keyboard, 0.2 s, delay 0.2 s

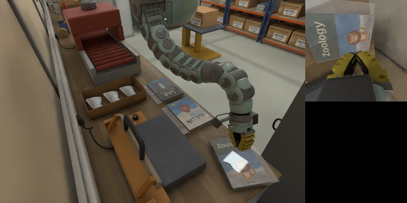R 268 517 363, 10 93 -36, 31 -37 -87, 0. Camera 630, -4 64 77, 100 7 0

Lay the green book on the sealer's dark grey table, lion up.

> a1 f17
